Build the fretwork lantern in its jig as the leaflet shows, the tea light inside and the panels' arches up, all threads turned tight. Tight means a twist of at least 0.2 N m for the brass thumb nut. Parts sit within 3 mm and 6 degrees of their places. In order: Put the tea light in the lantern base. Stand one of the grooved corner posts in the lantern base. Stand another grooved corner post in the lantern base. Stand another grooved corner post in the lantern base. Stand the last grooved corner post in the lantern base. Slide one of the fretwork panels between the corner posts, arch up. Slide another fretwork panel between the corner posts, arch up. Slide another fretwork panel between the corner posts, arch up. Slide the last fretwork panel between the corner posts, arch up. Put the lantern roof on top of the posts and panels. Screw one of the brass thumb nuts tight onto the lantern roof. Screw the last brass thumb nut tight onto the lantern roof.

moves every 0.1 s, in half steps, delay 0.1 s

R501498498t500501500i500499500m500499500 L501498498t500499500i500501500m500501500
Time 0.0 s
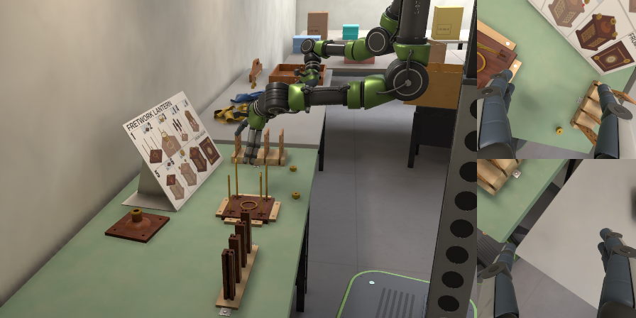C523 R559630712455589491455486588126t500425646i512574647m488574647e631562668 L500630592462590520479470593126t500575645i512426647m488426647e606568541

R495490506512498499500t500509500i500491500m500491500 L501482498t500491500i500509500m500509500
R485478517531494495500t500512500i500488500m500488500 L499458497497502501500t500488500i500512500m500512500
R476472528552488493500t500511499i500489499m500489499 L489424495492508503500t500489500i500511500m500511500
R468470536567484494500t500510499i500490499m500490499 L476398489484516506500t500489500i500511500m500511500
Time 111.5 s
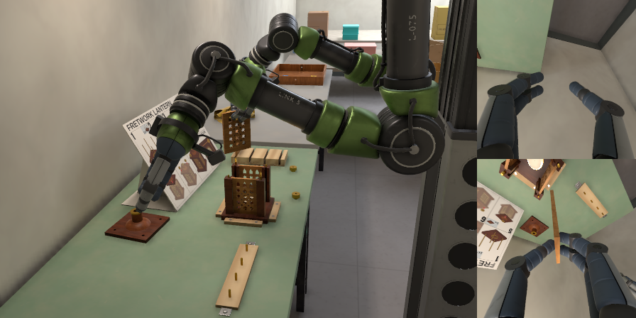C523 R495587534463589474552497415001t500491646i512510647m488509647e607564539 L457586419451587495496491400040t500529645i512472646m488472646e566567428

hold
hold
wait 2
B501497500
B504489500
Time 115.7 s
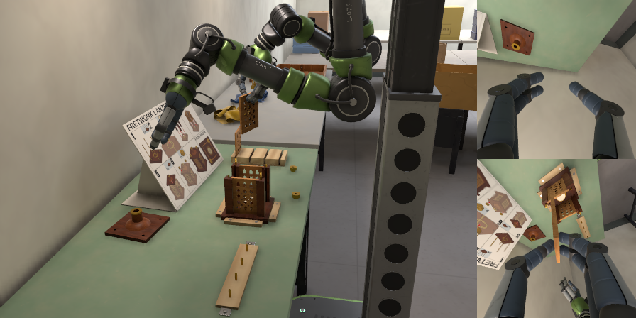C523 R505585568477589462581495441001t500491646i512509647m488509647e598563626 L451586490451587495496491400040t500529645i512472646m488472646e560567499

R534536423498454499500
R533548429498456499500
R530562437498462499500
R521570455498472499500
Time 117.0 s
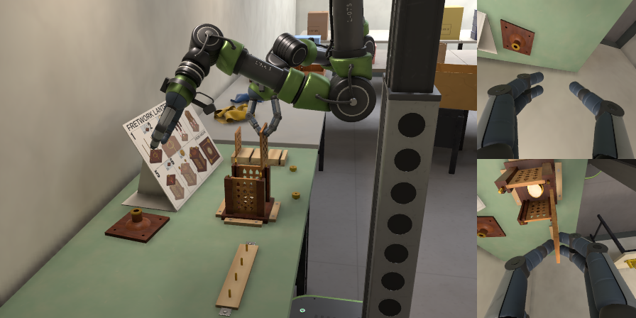C523 R513603549495589455597494477001t500491646i512509647m488509647e595564629 L451586490451587495496491400040t500529645i512472646m488472646e560567499

R499532502494494504500
R501538503
R502538501496496503500
R502534501
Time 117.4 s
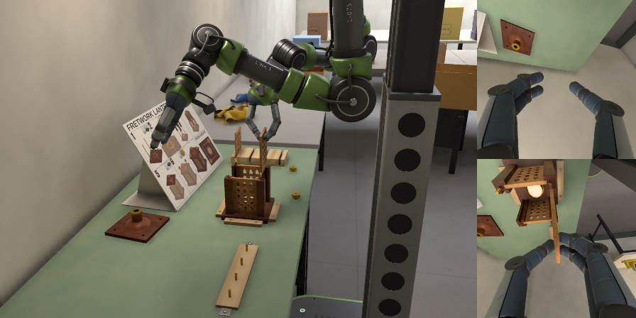C523 R513608549495588453598495480001t500491646i512509647m488509647e597563630 L451586490451587495496491400040t500529645i512472646m488472646e560567499

R502526501
hold
hold
hold
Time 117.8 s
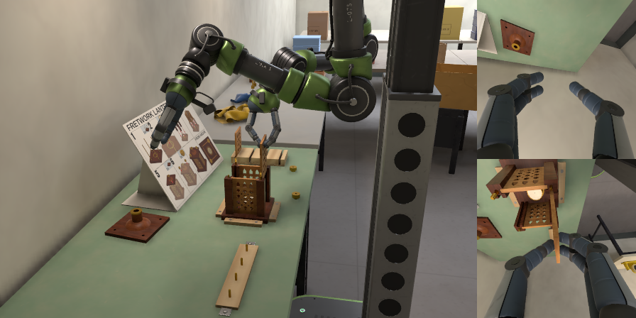C523 R513612549494588452598496481001t500491646i512509647m488509647e597563630 L451586490451587495496491400040t500529645i512472646m488472646e560567499

hold
R500520500
R500542500
R500562500
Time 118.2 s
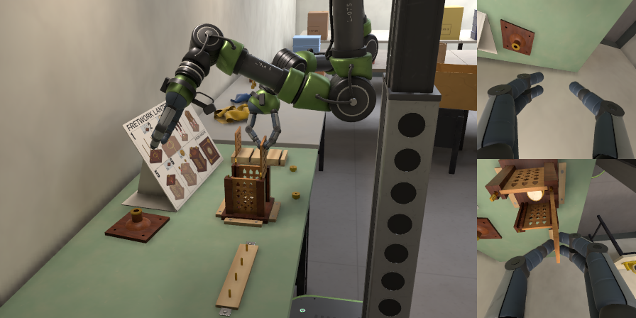C523 R513615549494588452598496481001t500491646i512509647m488509647e597563630 L451586490451587495496491400040t500529645i512472646m488472646e560567499

R503570499
R503574499
R503576499
R502574501
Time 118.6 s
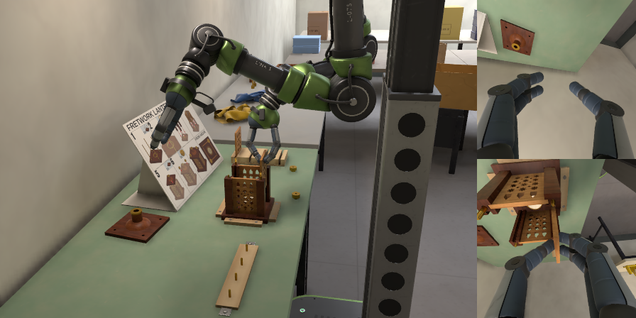C523 R513625549495588452598496481001t500491646i512509647m488509647e596563629 L451586490451587495496491400040t500529645i512472646m488472646e560567499

R502568501
R502556501
R502542501
R502526501
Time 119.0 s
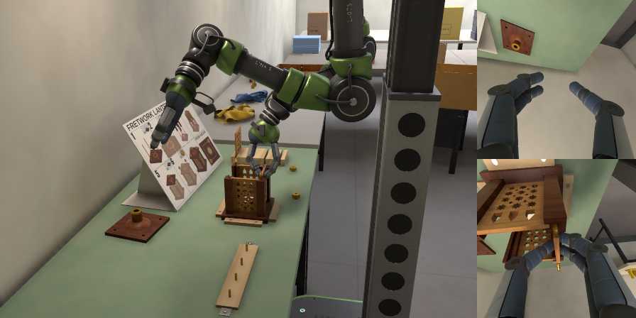C523 R513636549494588452598496481001t500491646i512509647m488509647e595564628 L451586490451587495496491400040t500529645i512472646m488472646e560567499

hold
hold
hold
R502502501t500507497i500494497m500493497 Lt500496500i500504500m500504500
R502500501t500502499i500498499m500498499 Lt500495500i500505500
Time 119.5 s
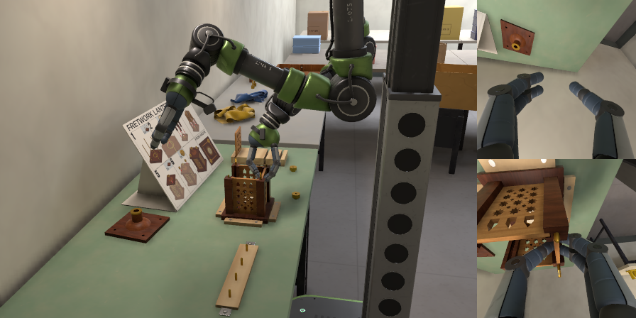C523 R513638549494588452598496481001t500491645i512509646m488509647e595564628 L451586490451587495496491400038t500528645i512473646m488473646e560567499

R502498501t500499500i500501500m500501500 Lt500495500m500504500
R502492501t500498500i500502500m500502500 Lt500495500i500505500m500504500
R502474501t500497500i500503500m500503500 Lt500496500i500505500m500504500
R502454501500502500500t500496500i500504500m500504500 Lm500504500
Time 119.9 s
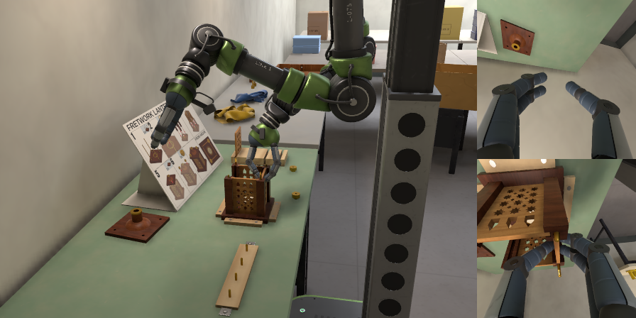C523 R513638549494588452598496481005t500489646i512511647m488511647e595564628 L451586490451587495496491400027t500522645i512478646m488477646e560567499

R500428509502506501500t500489500i500511500m500511500 Lt500498500i500501500m500501500
R496408522501512503500t500484500i500516500m500516500 L504496502t500494498i500504499m500504499
R487396547504526506500i500513500 L505476509500504500500t500499500i500501500m500501500
R479394572506542507500 L509456524500508500500t500501500
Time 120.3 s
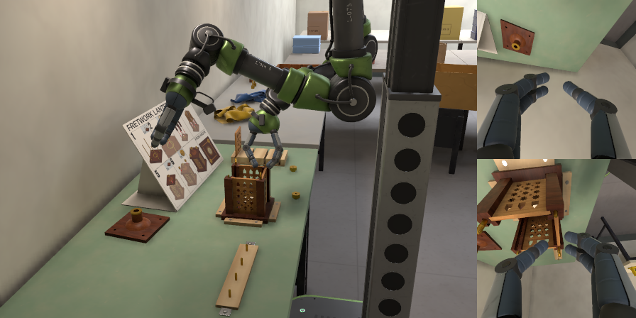C523 R512626551492588453597497477030t500476646i512523647m488523647e597563630 L451586490451587495496491400019t500518644i512482646m488481646e560567499

R474402594509554509500 L518444557500518500500t500503501m500500501
R469414609511564510500 L527446588501528498500
R466426619513568510500 L535460614501538498500i500499500
R466434623513572510500 L540474627501542498500
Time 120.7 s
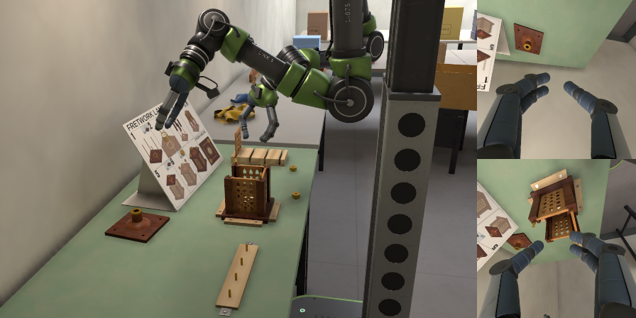C523 R507610566475589462586503449040t500471646i512528647m488528647e603560633 L454578500451587500485491402022t500520645i512482646m488481647e559568498

R469438627512572508500 L540488631501544498500
R473440629511572505500 L541498634499544497500
R477442630510572502500 L541506634499544497500
R482444633508572502500 L540512636501544498500
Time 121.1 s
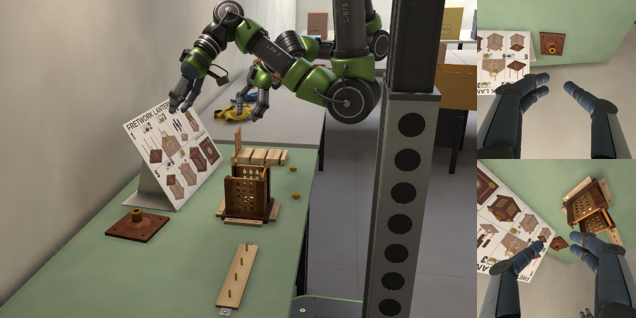C523 R502600587460590481559509420040t500471646i512528647m488528647e607559631 L460576522453588511462491408022t500520645i512481646m488481647e560567495

R487448635506570501500 L538518635501544498500
R491450637504568500500 L538522635502542501500
R495452637500566500500 L538528635502542501500
R499454639498566499500 L538532635502540501500
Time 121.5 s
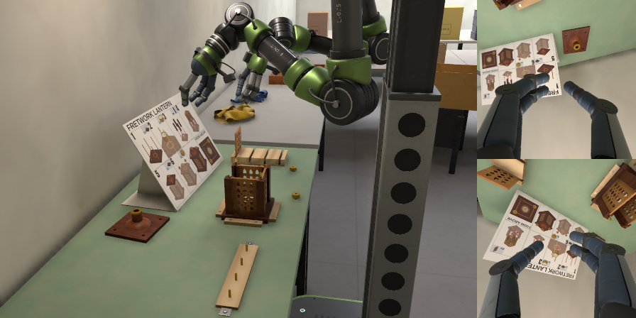C523 R500591610456590500524511404040t500471646i512528647m488528647e608561622 L466579544457588521441491420022t500520645i512481646m488481647e557567492

R505456639497566501500 L537534634501540503500
R509458641495564502500 L537536634501538503500
R515460642495562502500 L535540633501538503500
R522462641496562505500 L536542632501538503500
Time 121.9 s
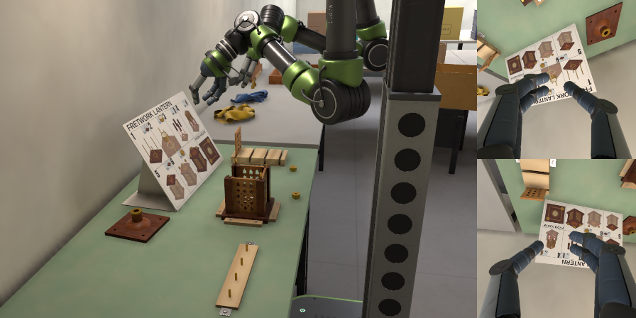C523 R501583636458590514484508402040t500471646i512528647m488528647e602564607 L473585569462587531423489437022t500520645i512481646m488481647e551568495

R531466641496560505500 L536546632502538501500
R541468639497560505500 L536546632504538502500
R552470635498558504500 L535546629502540501500
R562474631501558503500 L535548629502540501500
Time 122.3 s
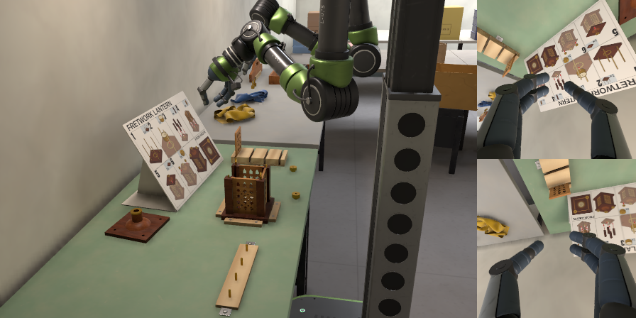C523 R506579656461589523456504410040t500471646i512528647m488528647e595566602 L478592588468587538413489452022t500520645i512481646m488481647e548568500

R573476627504554502500 L533548628503540499500
R583480620504552502500 L535550629501538498500
R593484612504550500500 L534550626500540496500
R601488605506546501500 L534552626498540495500
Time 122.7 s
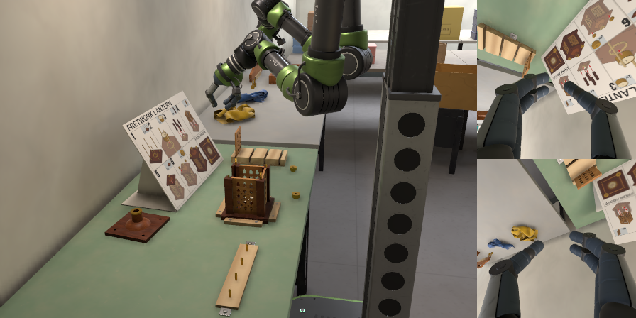C523 R517575676469589534431504427040t500471646i512528647m488528647e586567601 L484600610477587544405489472022t500520645i512481646m488481647e544568509

R608496599507544499500 L532554625499542493500
R613506593508540497500 L533556624497542492500
R610528585506536496500 L533558624495542491500
R599550573506532496500 L532562621493542490500
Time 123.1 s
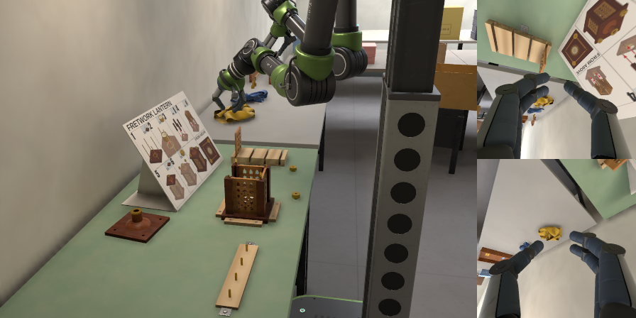C523 R535575693478587543416506446040t500471646i512528647m488528647e581568600 L489609631491589546400492495022t500520645i512481646m488481647e540566522

R573564552504524495500 L528570615492540489500
R546566530504516497500 L525574602492536489500
R523548513 L517572577494528493500
R510526502 L513564548495518496500
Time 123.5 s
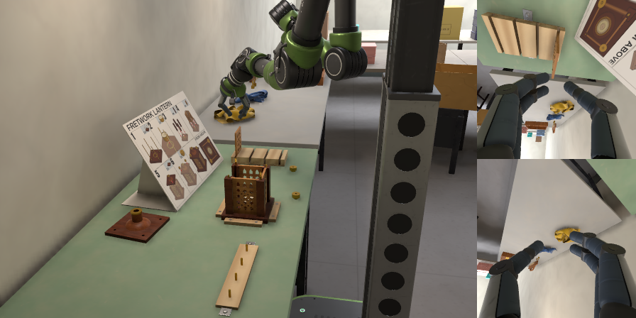C523 R546584702485587547410508457040t500471646i512528647m488528647e580568598 L494621650506591541402499517022t500520645i512481646m488481647e535559540

L507544523
L504522506500504500500
hold
hold
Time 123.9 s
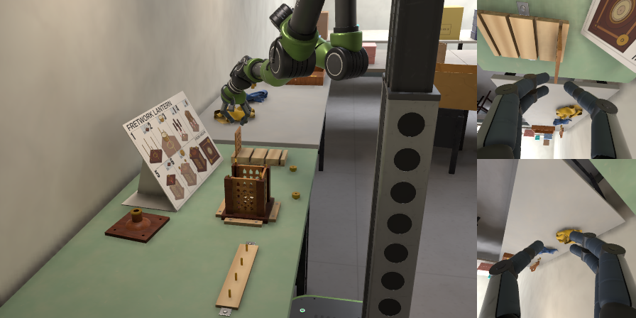C523 R547587702486587548410508458040t500471646i512528647m488528647e580567597 L496628654509591540403500523022t500520645i512481646m488481647e533554548

hold
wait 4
L502496496
hold
hold
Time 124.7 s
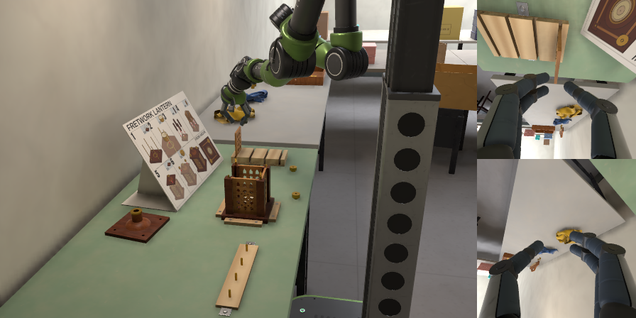C523 R547587702486587548410508458040t500471646i512528647m488528647e580567597 L496628654509591540403500523022t500520645i512481646m488481647e533555548

hold
L503514499
L503530499498502499500
L503544499
L501548498
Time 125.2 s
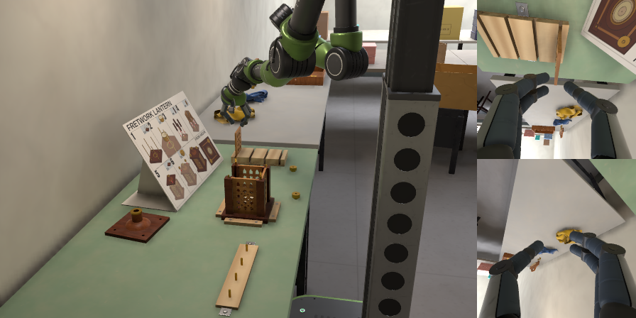C523 R547587702486587548410508458040t500471646i512528647m488528647e580567597 L496630654509591540403500523022t500520645i512481646m488481647e532554549

L501546498
L502540496
L502524496
L502512496
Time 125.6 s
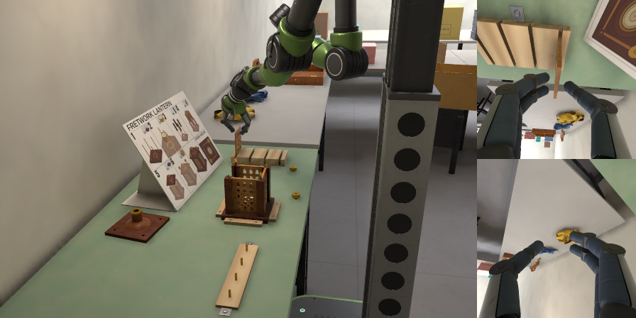C523 R547587702486587548410508458040t500471646i512528647m488528647e580567597 L496638654510592539403501524022t500520645i512481646m488481647e531551553

hold
hold
hold
L501500498t500496500i500504500m500505500
L501502498502498501500t500495500
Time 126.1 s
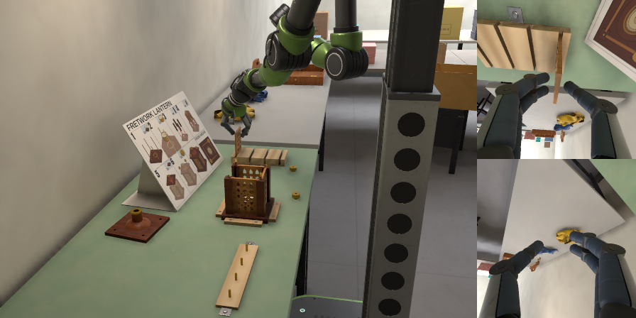C523 R547587702486587548410508458040t500471646i512528647m488528647e580567597 L496639654510592539403500524022t500520645i512481646m488481647e531550554

Lt500495500i500504500m500505500
Lt500495500i500505500m500506500
Lt500495500m500505500
Lt500495500i500505500m500506500
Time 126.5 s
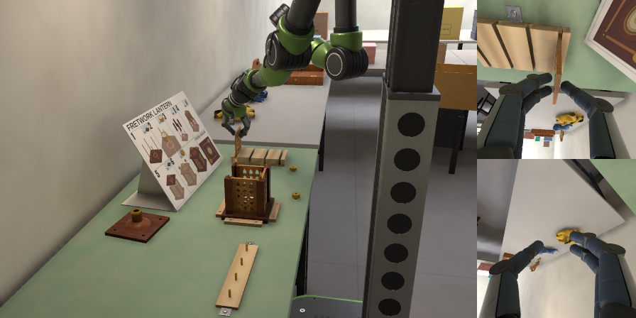C523 R547587702486587548410508458040t500471646i512528647m488528647e580567597 L496640654509591540403500523011t500515645i512485646m488487647e531550554

Lt500495500i500505500m500506500
Lt500499500i500505500m500501500
Lt500501500i500505500
L501496498t500496498i500502499m500505498
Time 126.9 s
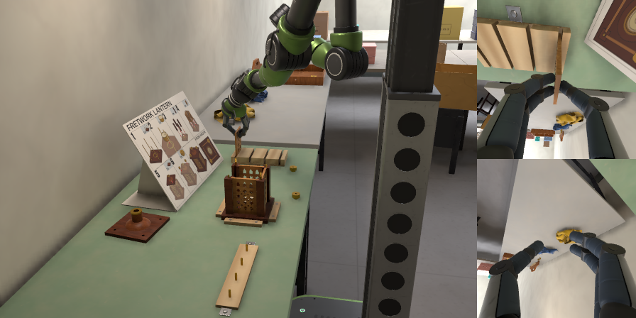C523 R547587702486587548410508458040t500471646i512528647m488528647e580567597 L496640654509591540403500523004t500511646i512491647m488491648e531550554

L501478498t500491496i500503498m500507497
L501458498t500488495i500505497m500509496
L501436494i500506497
L501422483
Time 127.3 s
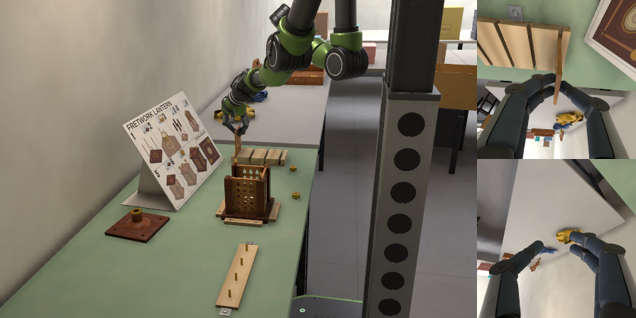C523 R547587702486587548410508458040t500471646i512528647m488528647e580567597 L495636655509591540403500523001t500510645i512491646m488492647e532553551

L502410457
L503406428i500507497
L502410397499500497500
L501416379
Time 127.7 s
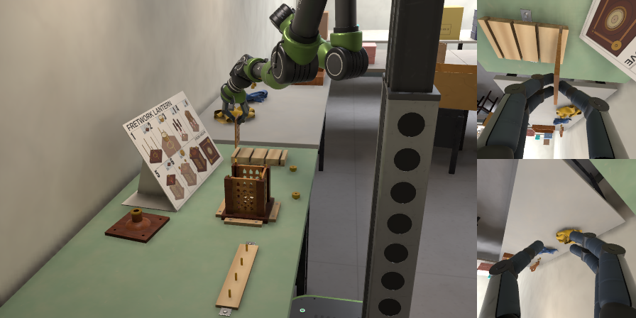C523 R547587702486587548410508458040t500471646i512528647m488528647e580567597 L495622648509591540403500523001t500510645i512491646m488492647e535560537

L500426368
L499430365499500497500
L496436361
L495438361497500496500
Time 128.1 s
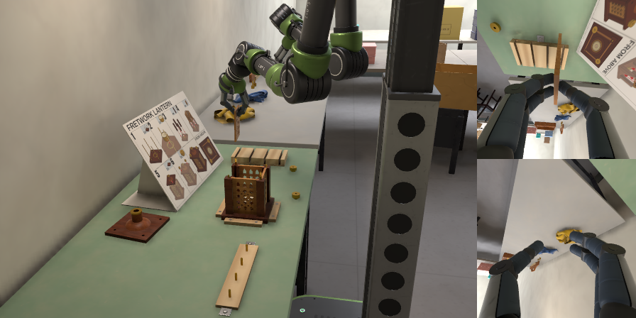C523 R547587702486587548410508458040t500471646i512528647m488528647e580567597 L495611629510591540403501523001t500510645i512491646m488492647e539565523

L493442360
L491444359
L492448357
L492450357499500497500
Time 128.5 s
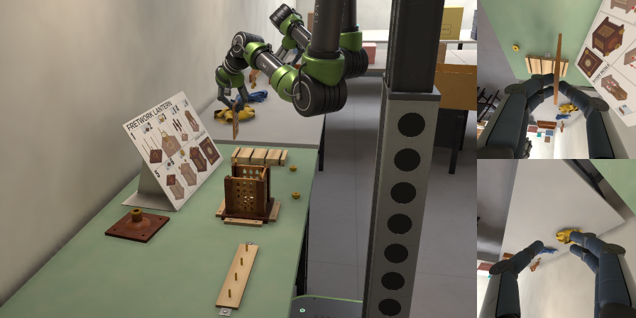C523 R547587702486587548410508458040t500471646i512528647m488528647e580567597 L494600604512591539403503523001t500510645i512491646m488492647e546568503

L493458355
L494466353497500496500
L493478351
L494490353
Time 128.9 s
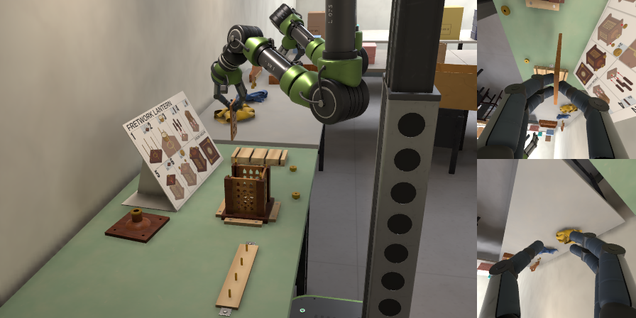C523 R547587702486587548410508458040t500471646i512528647m488528647e580567597 L492594583513591539403504523001t500510645i512491646m488492647e554568493

L495512359498500499500
L497534370498500499500
L499550402
L500558438498500499500
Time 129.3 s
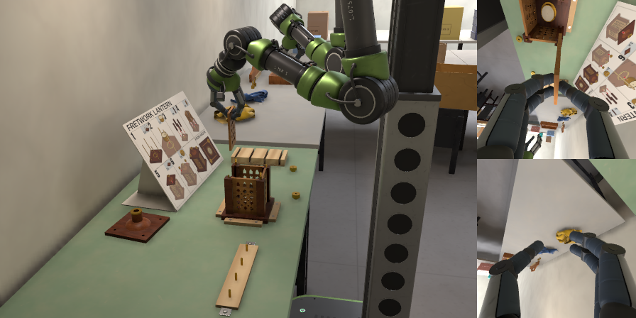C523 R547586702486587548410508458040t500471646i512528647m488528647e580567597 L491595560514592538403505523001t500510645i512491646m488492647e568565486

L500544471
hold
L500510496
hold
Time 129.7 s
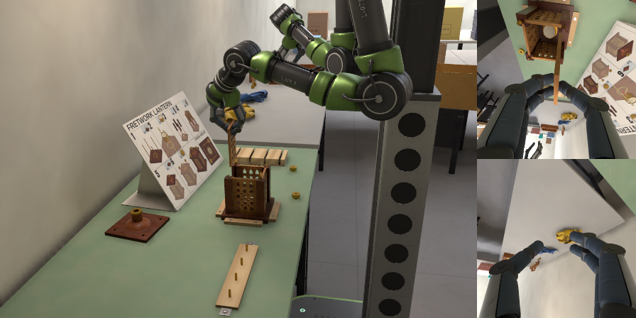C523 R547586702486587548410508458040t500471646i512528647m488528647e580567597 L491602553514592537403506523001t500510645i512491646m488492647e574563486

hold
hold
L502512501503504504500
L501526503505508504500
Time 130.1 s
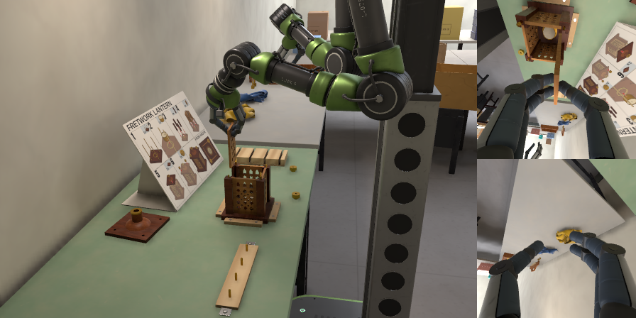C523 R547586702486587548410508458040t500471646i512528647m488528647e580567597 L491603552514592537403505524001t500510645i512491646m488492647e575563486

L501536503505508504500
L500538500505506503500
L500534500504504502500t500491497i500508497
L501530498
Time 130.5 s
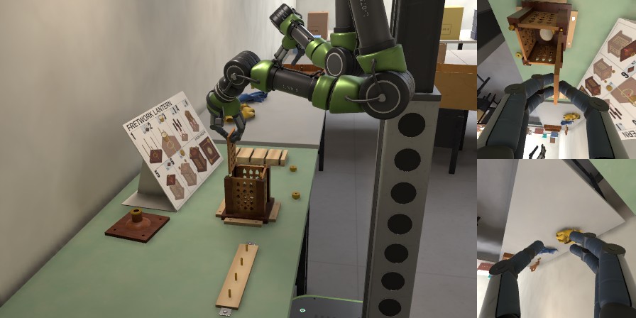C523 R547586702486587548410508458040t500471646i512528647m488528647e580567597 L490609553514591539404503527001t500510645i512491646m488492647e576563486

hold
hold
hold
hold
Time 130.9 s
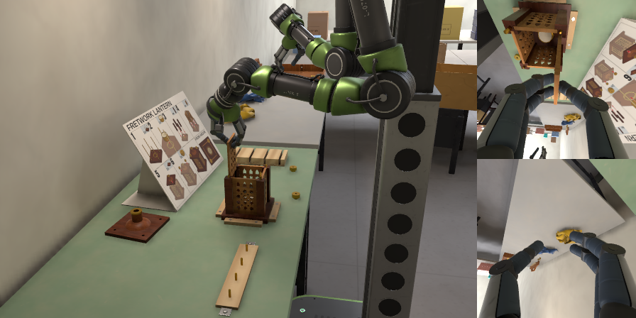C523 R547586702486587548410508458040t500471646i512528647m488528647e580567597 L490612553514591539404503528001t500510645i512491646m488492647e576562486

L502500501
hold
L502512501
L501532498
L501552498
L501566498
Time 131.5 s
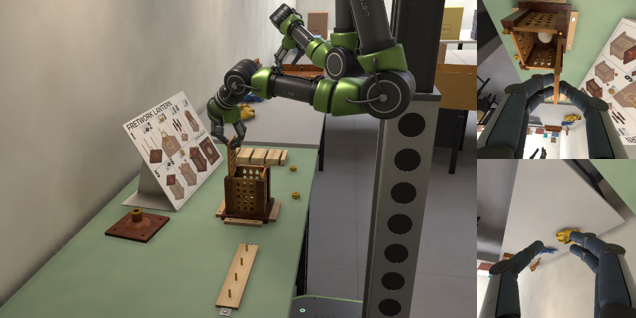C523 R547586702486587548410508458040t500471646i512528647m488528647e580567597 L490615553514591539404503528001t500510645i512491646m488492647e576563486

L501572498499500502500
L503576499
L503574499
L503570499
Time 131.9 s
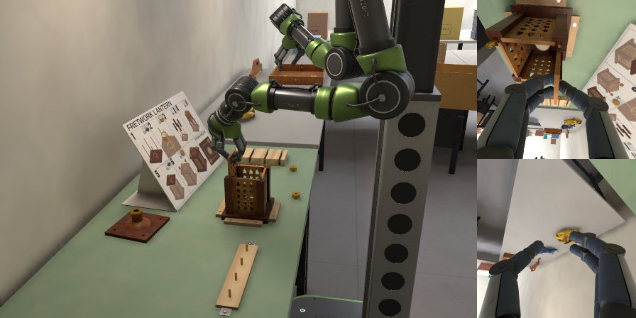C523 R547586702486587548410508458040t500471646i512528647m488528647e580567597 L490625553514591539404503528001t500510645i512491646m488492647e575563486

L501562498
L501550498
L501534498
hold
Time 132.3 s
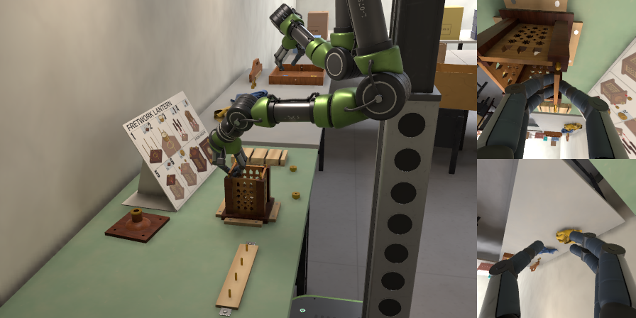C523 R547586702486587548410508458040t500471646i512528647m488528647e580567597 L491636553514591539404502528001t500510646i512491646m488492647e574563487

hold
hold
hold
Lt500496498i500504498m500505498
L503500499t500501500i500501500m500501500
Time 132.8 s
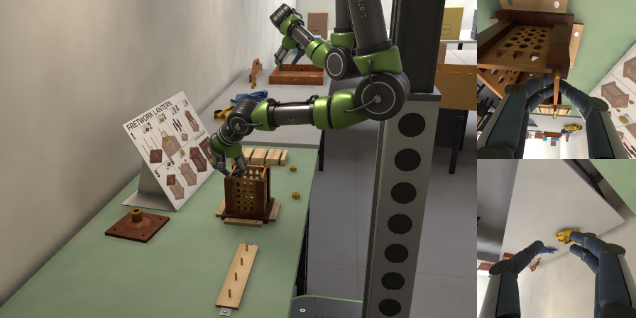C523 R547586702486587548410508458040t500471646i512528647m488528647e580567597 L490638553513591539404502528002t500510645i512491646m488492647e574563487

L503498499t500502500i500498500m500498500
L503492499t500502500i500497500m500497500
L500476500t500503500i500496500m500496500
L498456499499498502500t500507500i500492500m500492500
L491436496499490506500t500515500i500485500m500485500
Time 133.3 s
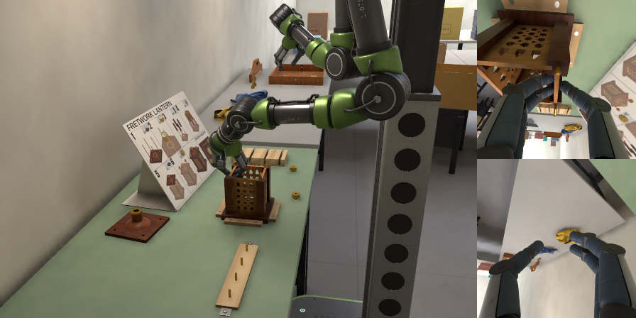C523 R547586702486587548410508458040t500471646i512528647m488528647e580567597 L491636553513591539404502528009t500514646i512487647m488488647e574563487

L478422490498480514500t500519500i500481500m500480500
L460420481494464526500
L438422473492450536500
L415436469493438534500
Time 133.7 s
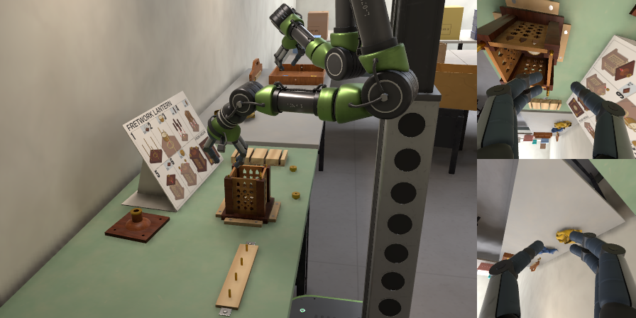C523 R547586702486587548410508458040t500471646i512528647m488528647e580567597 L486624551500593538401494515046t500532646i512469647m488469647e577562484

L394450466494430528500
L380470464499426517500
L372488462504426506500
L369506459508426497500
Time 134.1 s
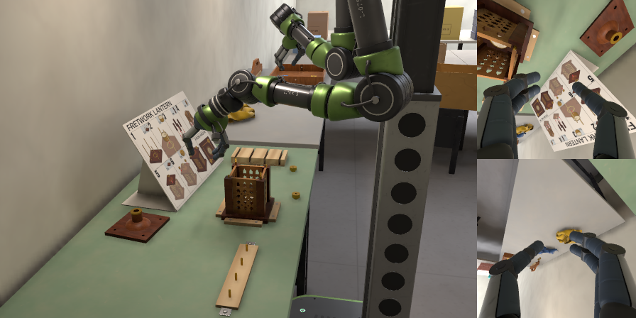C523 R547586702486587548410508458040t500471646i512528647m488528647e580567597 L469616545474592530404480478050t500534646i512467647m488467647e573563484

L369520459511428492500
L374534459511428490500
L378544458513428491500
L384556459511428490500
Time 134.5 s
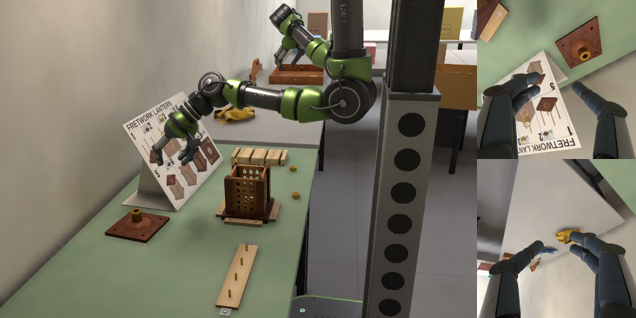C523 R547586702486587548410508458040t500471646i512528647m488528647e580567597 L447620539467591524421487441050t500534646i512467647m488467647e558567495

L390566462512428488500
L402578465510434489500
L417584470509442491500
L442580477507458494500
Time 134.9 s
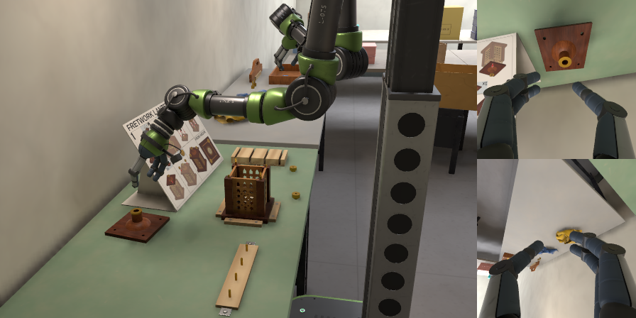C523 R547586702486587548410508458040t500471646i512528647m488528647e580567597 L429632533465592517449496414050t500534646i512467647m488467647e539568505

L467568487504474495500
L486544491
L495522496501494498500
hold
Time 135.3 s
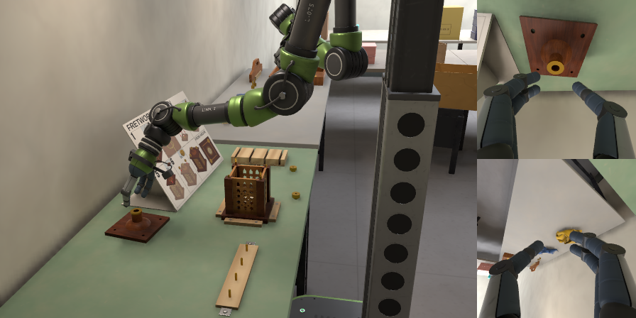C523 R547586702486587548410508458040t500471646i512528647m488528647e580567597 L423642531466593514462500407050t500534646i512467647m488467647e526566509

hold
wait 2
L503498499
L503500499
L504514500
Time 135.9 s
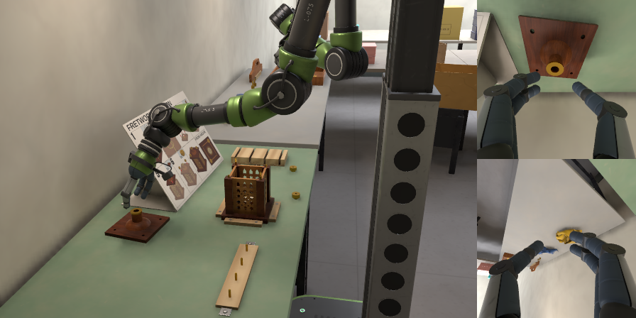C523 R547587702486587548410509458040t500471646i512528647m488528647e580567597 L423643531466593514463500407050t500534646i512467647m488467647e525565510

L504530500
L504544502
L503550499
L503548499
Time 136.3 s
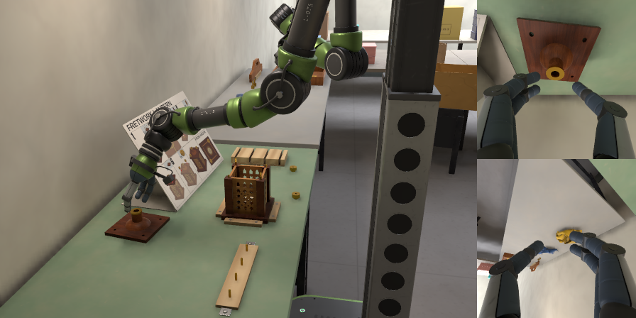C523 R547586702486587548410508458040t500471646i512528647m488528647e580567597 L423647531466593514463500407050t500534646i512467647m488467647e524565510

L503540499
L503526499
L503514499
hold
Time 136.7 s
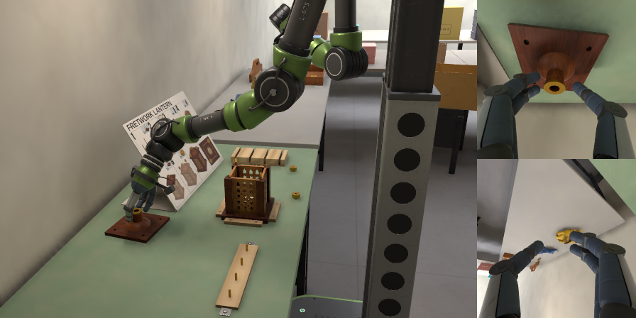C523 R547586702486587548410508458040t500471646i512528647m488528647e580567597 L423654531466593514463500407050t500534646i512467647m488467647e521564511

hold
hold
L501500498502502501500t500495500i500504500m500505500
L499500497t500488500i500512500m500513500
Lt500487500i500512500m500513500
